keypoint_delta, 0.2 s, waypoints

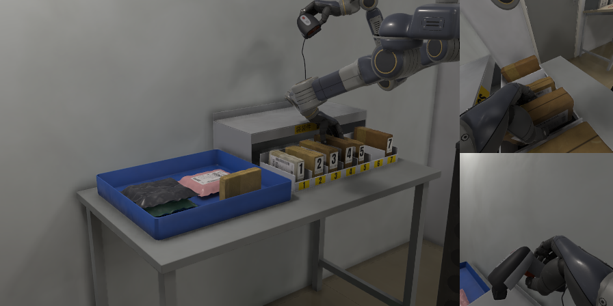R 284 123 1975, -68 72 -15, -68 -54 49, 37, tips 15 17 124, 21 69 125, 4 70 125, -12 69 122, -28 67 109. L 386 559 1870, 20 94 -28, -83 2 -55, 57, tips 15 -10 125, 21 -83 125, 4 -83 125, -13 -84 121, -27 -86 109. Base. Camera 1461, 0 30 95, 100 1 0

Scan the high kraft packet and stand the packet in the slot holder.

R500500500490491507510507493t501529493i499485495m500492497r500496499l500500500 L501489500t500501500i500499500m500500500r500500500l500500500 B500500500
